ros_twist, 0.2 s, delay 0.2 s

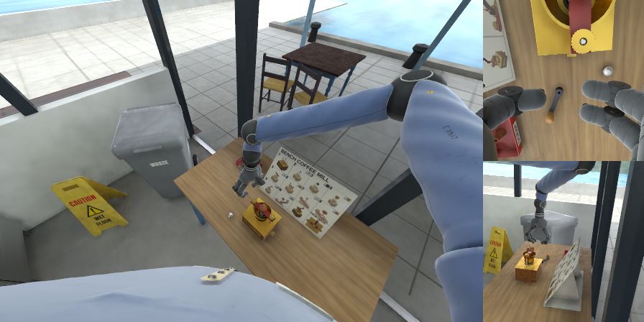R 571 114 183, -2 1 -100, -80 60 2, 38, tips 0 -31 159, 15 29 160, -15 30 160. Camera 132 20 946, 61 18 -77, 29 -96 0

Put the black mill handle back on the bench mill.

twist: {linear: {x: 0.077, y: 0.086, z: -0.195}, angular: {x: -0.01, y: -0.01, z: 0.26}}
gripper: {position: 0.038}
thumb: {thumb_x: 0.000, thumb_y: 0.000, thumb_z: 0.000}
index: {index_x: 0.000, index_y: 0.000, index_z: 0.000}
middle: {middle_x: 0.000, middle_y: 0.000, middle_z: 0.000}
